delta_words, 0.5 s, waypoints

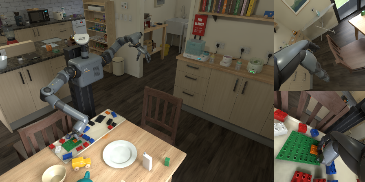R -469 1084 1046, 0 100 0, -54 0 84, 0, tips 17 38 107, 24 51 109, 6 44 75, -13 40 66. L 60 675 1666, 1 100 0, -91 1 42, 96, tips 17 13 122, 29 -106 123, 6 -107 125, -18 -107 121. Base. Camera 1106, 0 52 85, 100 0 0

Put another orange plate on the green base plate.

R left 1 up 38 away 1 tipaway 0t501507497i499492496m500500495r500500495 L away 2 tipaway 0 B500500500
